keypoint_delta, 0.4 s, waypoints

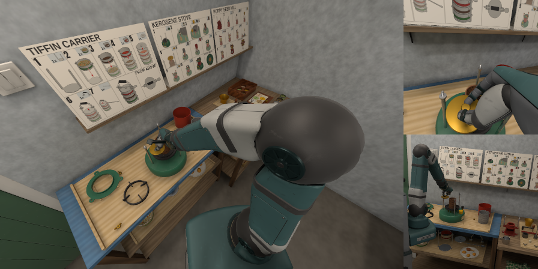R -205 532 399, -54 84 -7, -12 1 99, 5, tips 16 31 124, 16 58 125, 7 45 63. Base. Camera 773, 0 75 66, 100 0 0

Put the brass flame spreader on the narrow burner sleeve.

R500506565496500516501500506t502516495i502485494m500500500 B500500500
